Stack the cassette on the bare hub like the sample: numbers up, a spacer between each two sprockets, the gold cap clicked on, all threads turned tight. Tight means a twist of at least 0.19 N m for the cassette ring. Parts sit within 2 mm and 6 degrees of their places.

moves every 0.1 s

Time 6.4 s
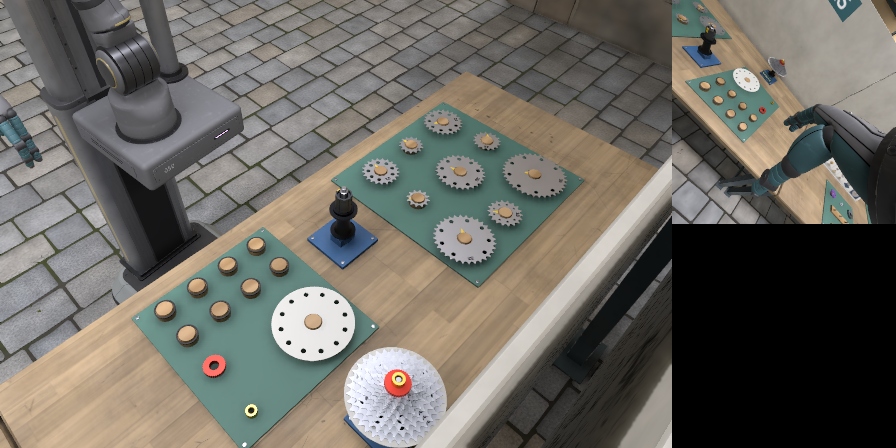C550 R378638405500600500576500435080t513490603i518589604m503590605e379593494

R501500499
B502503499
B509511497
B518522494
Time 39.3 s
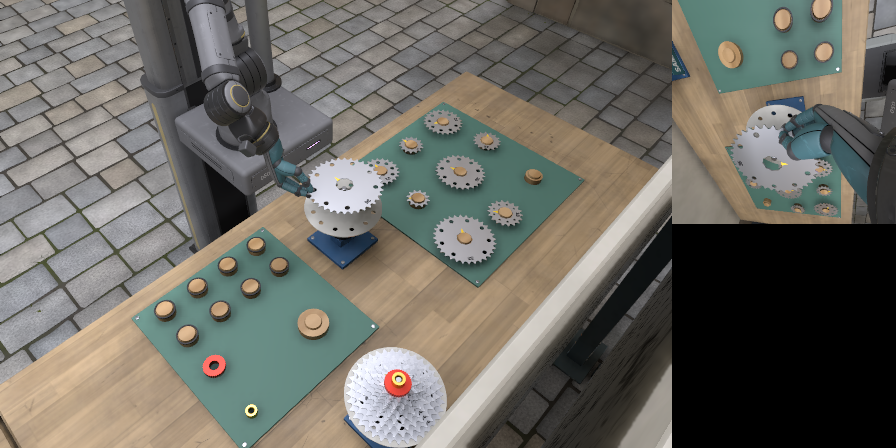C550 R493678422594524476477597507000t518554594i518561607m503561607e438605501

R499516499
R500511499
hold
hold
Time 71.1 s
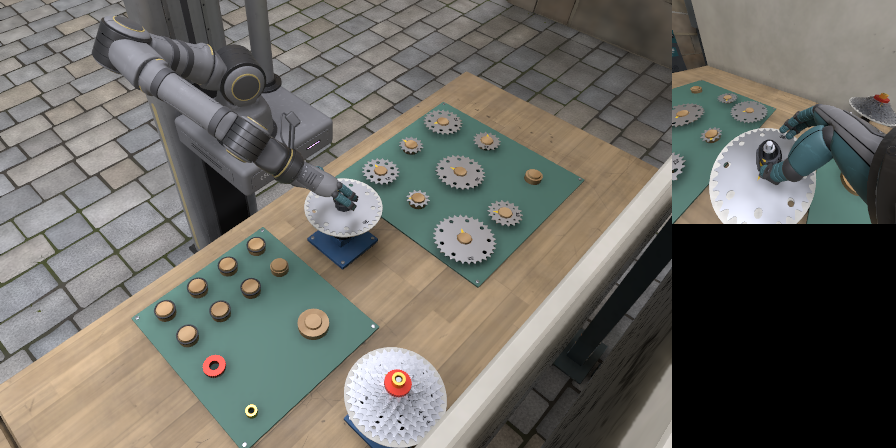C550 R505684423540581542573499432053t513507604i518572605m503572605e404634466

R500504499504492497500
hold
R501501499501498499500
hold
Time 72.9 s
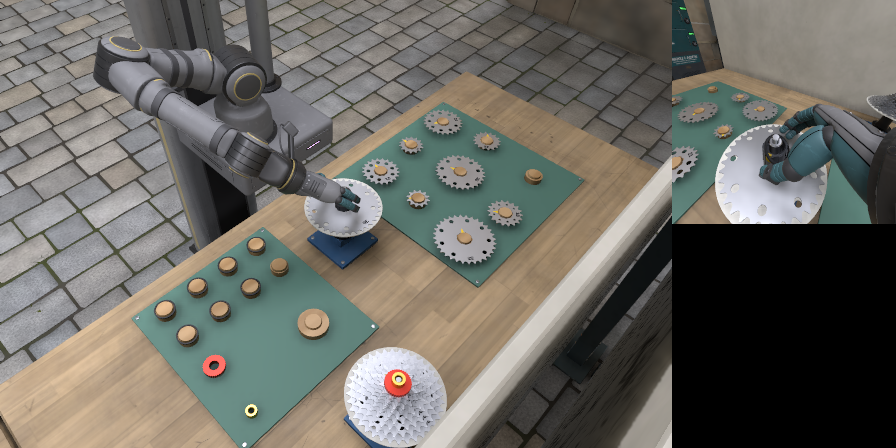C550 R505688425538578550580500439053t513507604i518572605m503572605e404639461

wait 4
R501500500
hold
hold
Rt500506500i500496500m500495500
hold
Rt500506500i500496500m500495500
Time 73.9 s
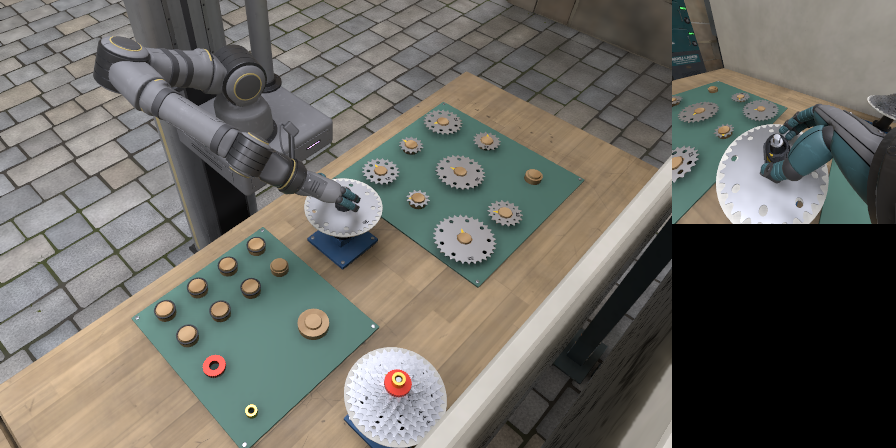C550 R506688425538578550580500439046t513510604i518569605m503569605e404639461

Rt500504500i500495500m500495500
Rt500503500i500497500m500499500
Rt500501500m500498500
Rt500502500i500498500
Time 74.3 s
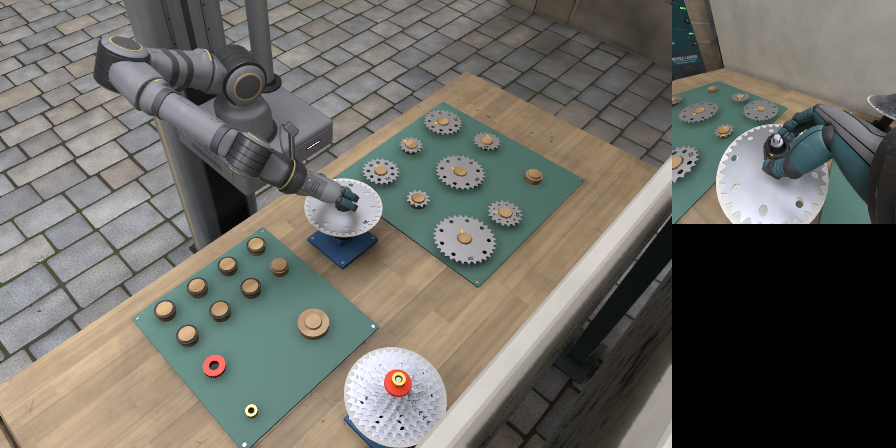C550 R506688425538578550580500439039t513514604i517565605m503566605e404639461

Rt500506499i500495499m500497499
Rt500501500i500498500m500499500
Rt500505500i500496500m500498500
Rt500507499i500495499m500497499
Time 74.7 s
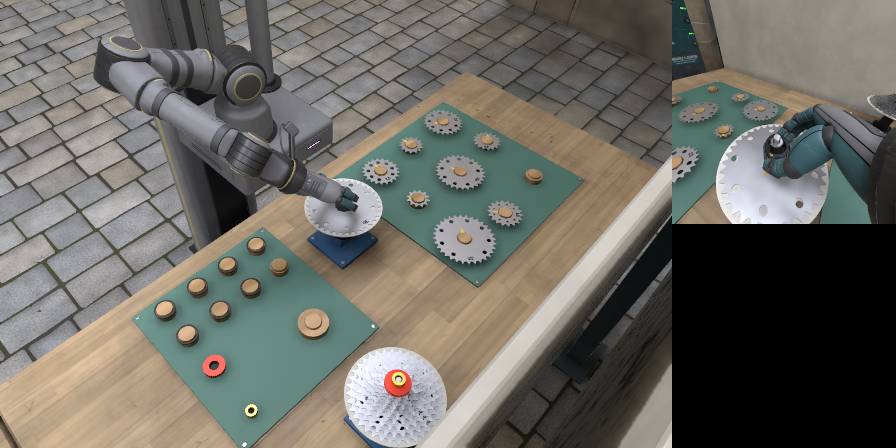C550 R506688425538578550580500439037t513515604i518564605m503565605e404639461

Rt500506499i500496499m500498499
R501499499i500496499m500497499
R500496499t500503500i500497500m500498500
R500495500498500501500t500502500
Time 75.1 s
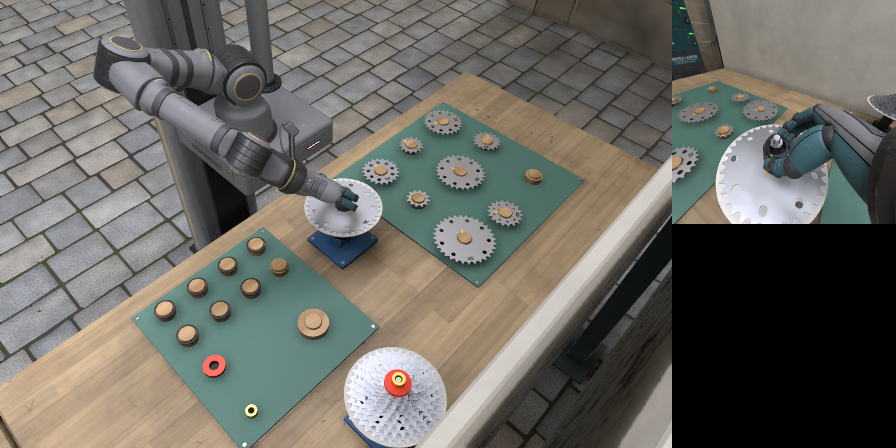C550 R506688425538578550580500439036t513516604i518564605m503564605e404639461

R501495500496500502500i500498500
R501497501493500505500t500502500i500499500m500499500
R502498501490500507500
R502498502488500509500
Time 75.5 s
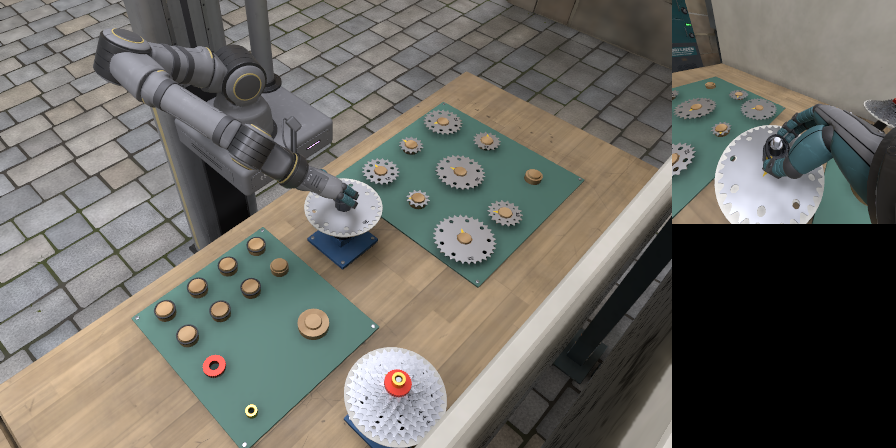C550 R506686425534583545580500440037t513514605i518564605m503564605e405635463

R503497502487500510500t501502500
R503497503486500510500
R503497502486500510500
R502498503486500510500t500502500
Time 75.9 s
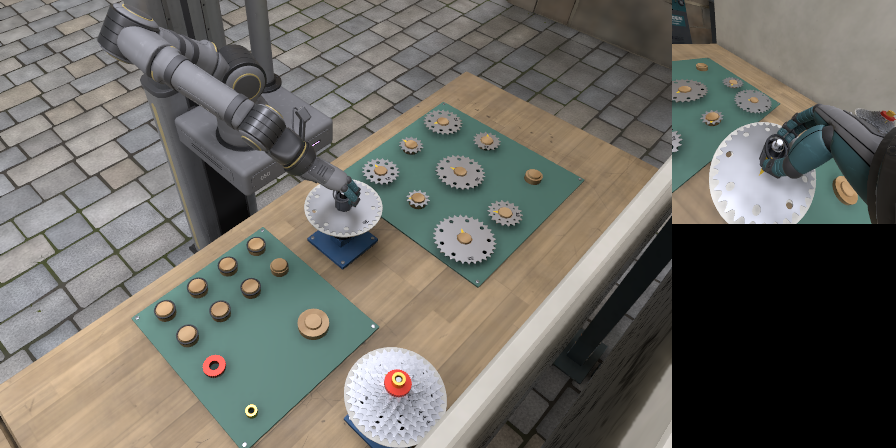C550 R506686425526591533580499439037t513514605i518564605m503564605e410626468

R502499503486500510500
R502499503486500510500
R503498503486500510500
R503498502486500510500
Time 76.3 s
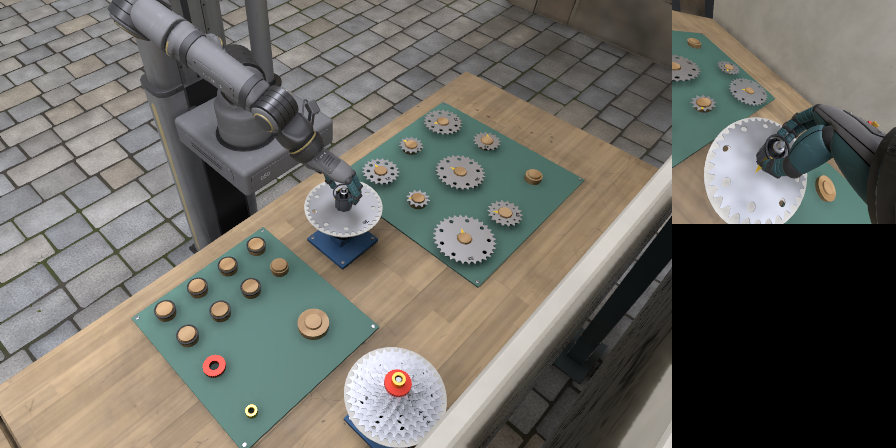C550 R506686426515597518580499440037t513514605i518564605m503564605e416618475

R503498502486500510500
R502499502488500509500
R502499502491500507500
R501500501494500505500t499501500
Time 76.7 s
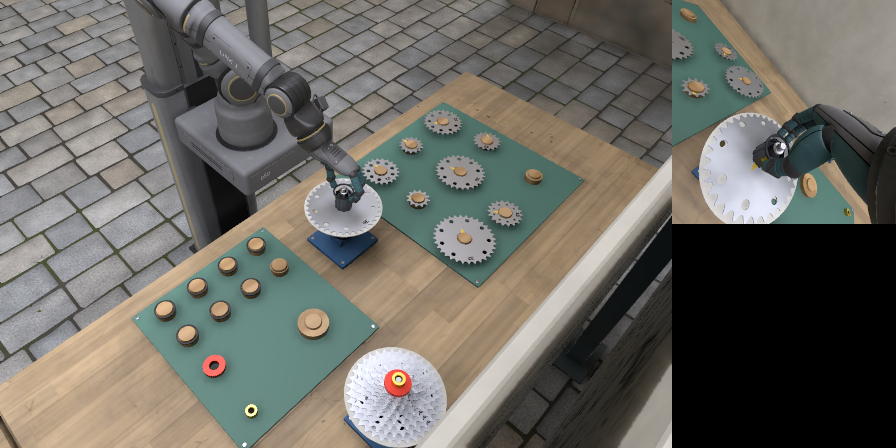C550 R507685426503600502580498440037t513514605i518564605m503564605e423611482

hold
hold
hold
Rt500502500
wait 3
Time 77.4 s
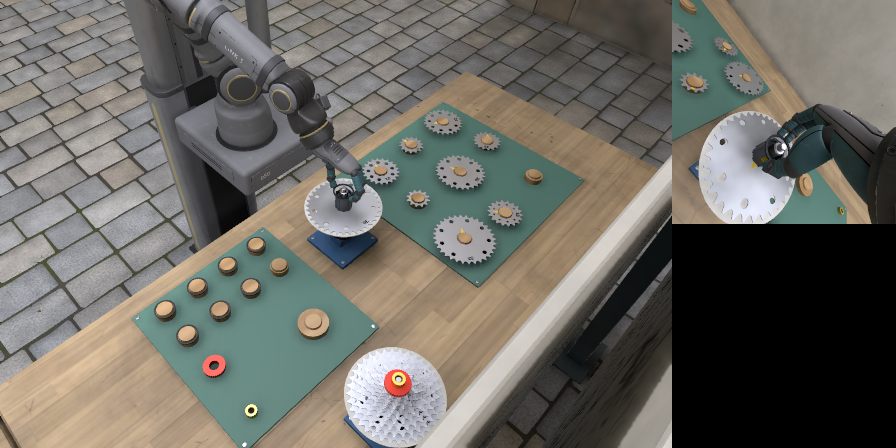C550 R507685426501600499580499440037t513514605i518563605m503564605e425610483

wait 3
R502501498506500503500
R503502497511500506500e508503481
R503503497511500507500
R502504498507500506500
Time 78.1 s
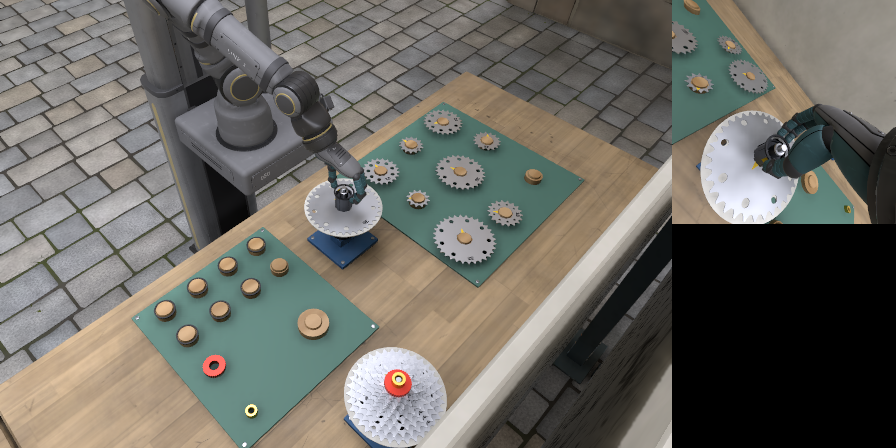C550 R507686426496600508580508440037t513514605i518563605m503564605e427611479

R500503500503500503500
R499502501
R499502500499500499500
R499502500498500497500
